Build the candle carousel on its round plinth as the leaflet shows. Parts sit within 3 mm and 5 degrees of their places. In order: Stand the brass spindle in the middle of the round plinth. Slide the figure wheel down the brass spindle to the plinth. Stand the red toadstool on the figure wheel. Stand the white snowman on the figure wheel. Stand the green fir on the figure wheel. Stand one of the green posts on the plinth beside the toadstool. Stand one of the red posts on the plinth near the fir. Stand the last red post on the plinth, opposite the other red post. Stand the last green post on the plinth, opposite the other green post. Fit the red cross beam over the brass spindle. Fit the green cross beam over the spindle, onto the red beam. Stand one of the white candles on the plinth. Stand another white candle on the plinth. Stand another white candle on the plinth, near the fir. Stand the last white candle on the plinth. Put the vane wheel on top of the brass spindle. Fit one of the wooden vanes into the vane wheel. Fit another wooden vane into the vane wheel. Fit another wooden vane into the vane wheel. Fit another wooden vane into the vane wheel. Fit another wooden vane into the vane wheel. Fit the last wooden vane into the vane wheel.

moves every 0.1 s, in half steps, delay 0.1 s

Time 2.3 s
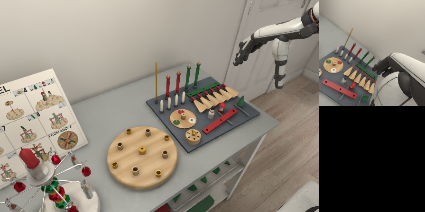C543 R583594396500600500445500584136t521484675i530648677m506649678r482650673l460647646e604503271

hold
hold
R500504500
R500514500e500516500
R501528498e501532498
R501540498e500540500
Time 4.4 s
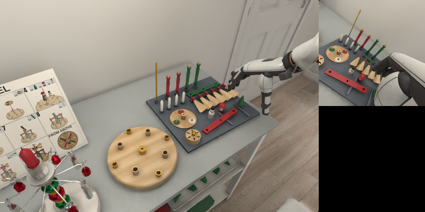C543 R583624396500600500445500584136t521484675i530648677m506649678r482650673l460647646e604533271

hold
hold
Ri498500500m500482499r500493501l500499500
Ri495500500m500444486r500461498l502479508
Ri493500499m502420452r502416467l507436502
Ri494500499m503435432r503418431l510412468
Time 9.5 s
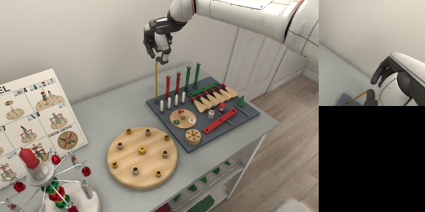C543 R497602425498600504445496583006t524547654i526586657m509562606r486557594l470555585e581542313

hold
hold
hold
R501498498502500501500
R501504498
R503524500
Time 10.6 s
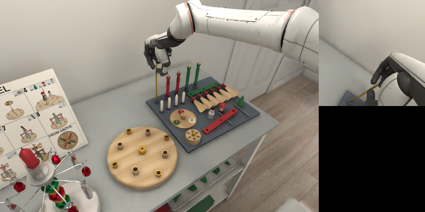C543 R497618425496600505446494584006t524547654i526586657m509562606r486557594l470555585e581542314

R501546498
R501530498
R501512498
hold
hold
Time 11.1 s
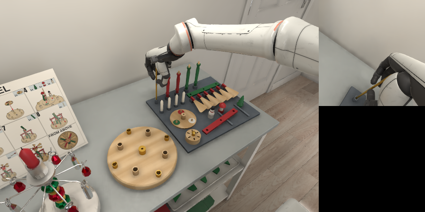C543 R497627425497600505445494584006t524547654i526586657m509562606r486557594l470555585e580543315

hold
hold
hold
R504496498
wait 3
Rt500504501i500496500
Ri500495500
R501496498t500504500i500495500
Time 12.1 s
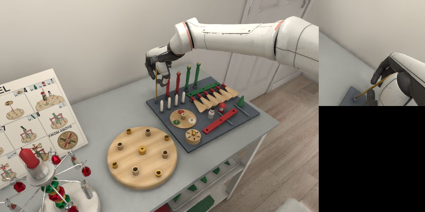C543 R497627425497600505445494584005t524548654i526586657m509562606r486557594l470555585e580543315

Rt500504500i501494500
Ri501494500
Rt500503500i501494500
Rt500504499i500495499
Rt500501498i500498498m500500499r500500499l501500499
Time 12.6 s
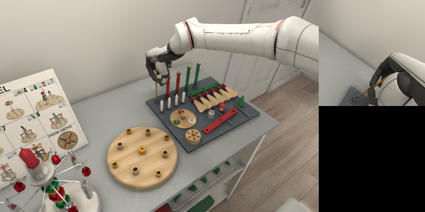C543 R497627425497600505445494584000t524553655i527577658m509562606r486557594l470555585e580543314

Rt500503497i500497497m500500496r500500496l501501496
Rt501504497i501496497m500499495
Rm500500495r500500496l501501496
Rt501504499m500500495r500500496l501501496
Rm500500495r500500496
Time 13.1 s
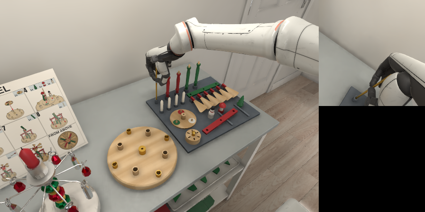C543 R497627425497600505445494584000t524554654i527576656m509562600r486557589l470557580e580543314

Rm500500496r500501496l500501497
Rm500500496r500501496l500500497
R503494500m500500496r499501496l500501497
R501478498
R501462498m500501496r499501497l500501497
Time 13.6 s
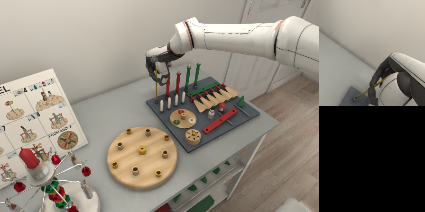C543 R497626425497600505445494584000t524554654i527576656m509562593r486558583l470558575e581542314

R501450498
R502446491
R497438469m500501498r500502499l500501499
R492436444
R488446420
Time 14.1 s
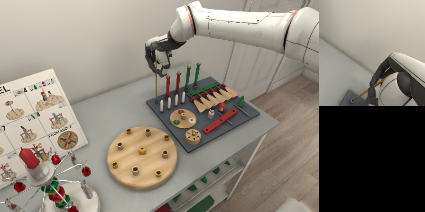C543 R497612421496600505445494584000t524554654i527576656m509563589r486559580l469559573e583539308

R486464405r499502499
R486478398
R486486395
R485494393
R485500393
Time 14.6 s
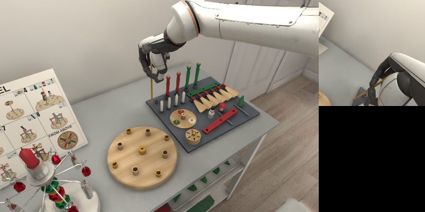C543 R492604394496600506446493584000t524554654i527576656m509564589r485561579l469560572e592534292

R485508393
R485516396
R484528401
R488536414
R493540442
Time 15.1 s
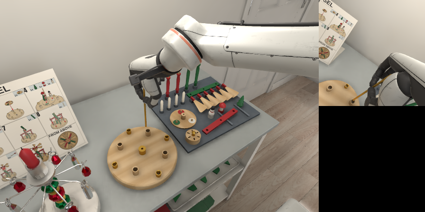C543 R488608369496600506446493584000t524554654i527576656m509564589r485561579l469560572e599533284

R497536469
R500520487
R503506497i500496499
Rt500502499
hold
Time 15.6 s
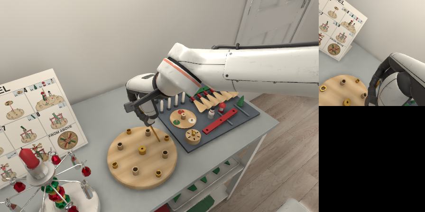C543 R487615360497600505445494584000t525557653i527573655m509564589r485561579l469560572e600532283

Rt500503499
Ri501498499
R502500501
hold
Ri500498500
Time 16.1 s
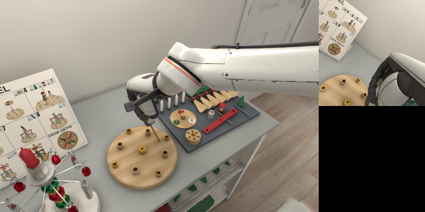C543 R487615360497600505445494584000t525557654i528572655m509564589r485561579l469560572e600532283

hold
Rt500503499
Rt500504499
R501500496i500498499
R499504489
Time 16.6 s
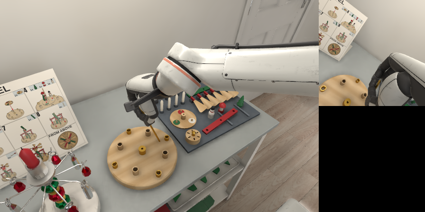C543 R487615360497600505445494584000t524557654i527572656m509564589r485561579l469560572e600532283

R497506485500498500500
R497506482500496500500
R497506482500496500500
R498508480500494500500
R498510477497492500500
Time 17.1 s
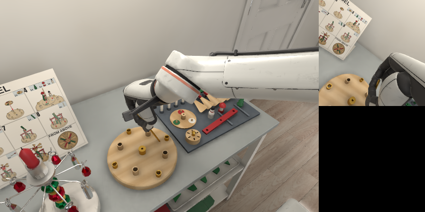C543 R485618355497600505442494582000t524558654i527572656m509564589r485561579l469560572e601532282

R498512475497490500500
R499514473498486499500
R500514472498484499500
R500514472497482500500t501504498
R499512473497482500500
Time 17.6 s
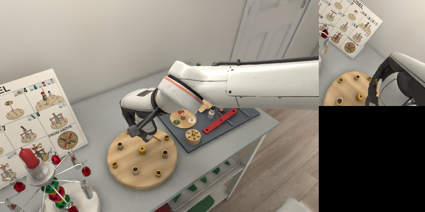C543 R484622347497600503432496573000t524558654i527572656m509564589r485561579l469560572e603532281

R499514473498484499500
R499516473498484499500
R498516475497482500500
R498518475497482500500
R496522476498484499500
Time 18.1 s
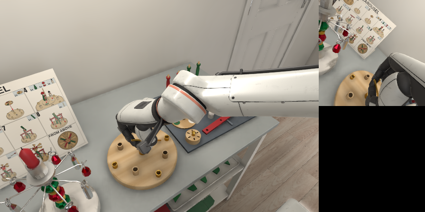C543 R483627340498600501421498561000t524558654i527572656m509564589r485561579l469560572e603532281

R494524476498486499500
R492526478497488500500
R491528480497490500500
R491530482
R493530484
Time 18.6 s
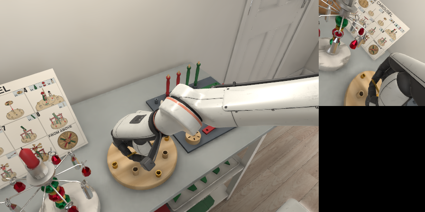C543 R481635334500600500415500553000t524558654i527572656m509564589r485561579l469560572e600532282

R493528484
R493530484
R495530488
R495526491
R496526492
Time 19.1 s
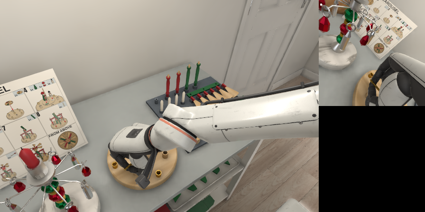C543 R478643330499600500415499553000t524558654i527572656m509564589r485561579l469560572e596533284

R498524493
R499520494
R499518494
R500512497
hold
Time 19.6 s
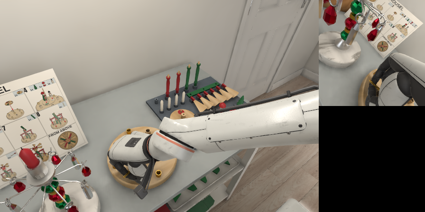C543 R477649329499600500415500553000t524558654i527572656m509564589r485561579l469560572e593533285

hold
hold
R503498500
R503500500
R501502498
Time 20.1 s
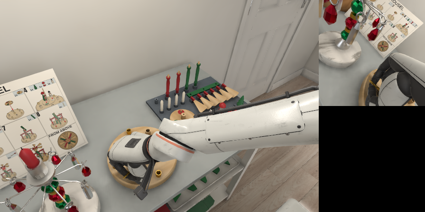C543 R477649329499600500415499553000t524558654i527573656m509564589r485561579l469560572e593533285

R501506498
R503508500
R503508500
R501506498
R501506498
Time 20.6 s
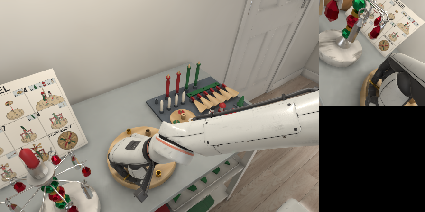C543 R477651328499600500415499553000t524558654i527573656m509564589r485561579l469560572e592533285

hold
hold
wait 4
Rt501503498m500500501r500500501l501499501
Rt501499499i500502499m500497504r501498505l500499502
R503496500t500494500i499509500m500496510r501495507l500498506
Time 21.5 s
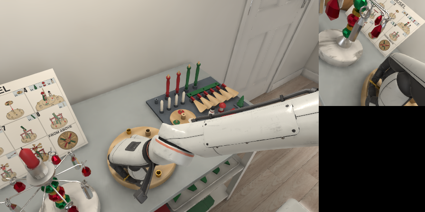C543 R477652328499600500415499553000t524557654i527573656m509564589r485561580l469559573e591533285

Rt500492501i499511501m499499514r501497512l500498507
Rt500493501i499509501m499501511
Rr500500506
Rt500499500m500501503r499500503l501500502
Rr499500501l501500502
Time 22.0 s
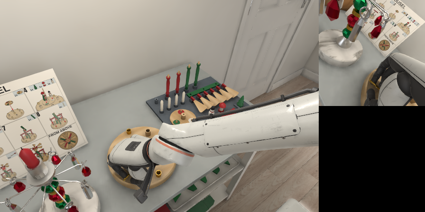C543 R477651328499600500415499553004t524549655i526586657m509562604r486557594l469557581e592533285

R500498500l501500502
R500494500m500500501l501500502
R501492498
R500488497l500499501
R500486497t500501500l500499501
R500484497
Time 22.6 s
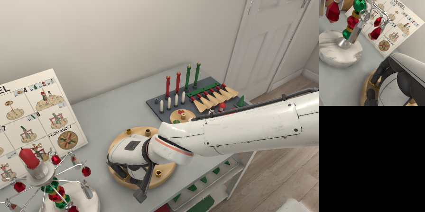C543 R476650328499600500415499553003t524549655i526586657m509562605r486557594l469556583e592533285

R498484499l501499501
R498486499
R500490497
R501492498
hold
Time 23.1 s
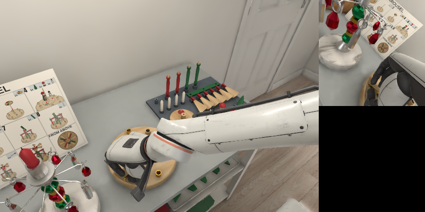C543 R476647327499600500415499553003t524550655i526586657m509562605r486557594l470555584e593533284

hold
hold
Rt500504500i500496500
hold
Rt500504500i500496500
Rt500503500i500496500
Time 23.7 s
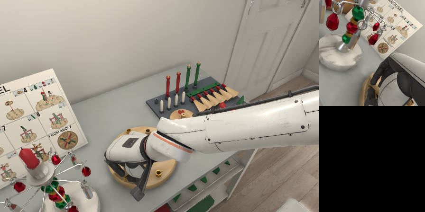C543 R476646327499600500415499553000t524553655i526583657m509562605r486557594l470555584e593533284

Rt500503500i500496500
Rt500503500i501496500
Rt500504500i501495500
Rt500504500i501495500
Rt500501498i500499498m500500499r500500499
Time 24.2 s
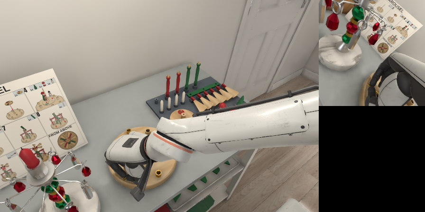C543 R476646327499600500415499553000t524557655i526578658m509562605r486557594l470555584e593533284

Rt501502497i501497496m500500496r500500496l500501497
Rt501503497m500499495l501500496
Rt501505498i501495498m500500495r500500496l501501496
Ri500496499m500500495r500500496l501501496
Rm500500496r500500496
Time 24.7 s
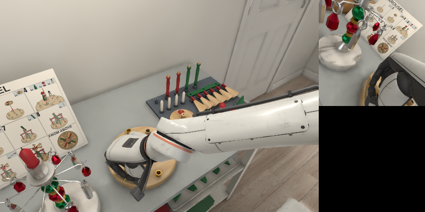C543 R476646327499600500415499553000t525556654i527577656m509561600r486557589l470556580e593533284

Rm500500496r500501496l500501497
R502496501m500500496r500501496l500501497
R503490500
R503486500m500500496r500501496l500501497
R502482501
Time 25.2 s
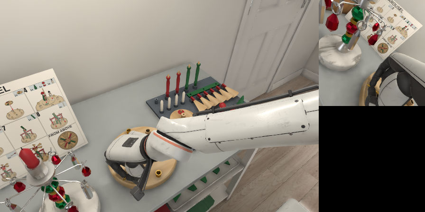C543 R476645327499600500415499553000t524557655i526577657m509562594r486558584l470558576e594533284

R503478503m500501497r500501497l500501497
R505468504
R505458507m500502498r499502498
R508452509
R509452510
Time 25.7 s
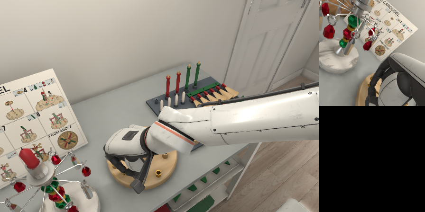C543 R476637328499600500415499553000t524557655i526577657m509563590r486559580l469559572e598533283

R511450515
R512448520
R515446523
R516448524
R518452528
